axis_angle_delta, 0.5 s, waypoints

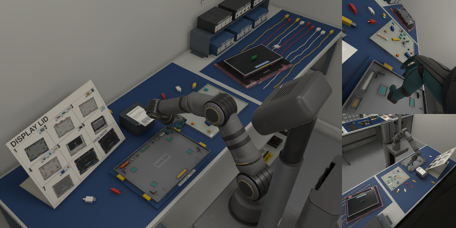R 502 -116 47, 0 1 -100, -25 -97 -1, 33, tips 13 8 92, 13 70 92, 5 36 62. Base. Camera -203 731 1169, 48 -55 -68, -76 -65 0

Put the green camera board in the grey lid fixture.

position: -4.1 -21.4 0.0; rotation: -0.02 0.00 -1.00 12.1; gripper: 3.4; thumb: 0.0 0.0 0.0; index: 0.0 0.0 0.0; middle: 0.0 0.0 0.0
base: 0.0 0.0 0.0
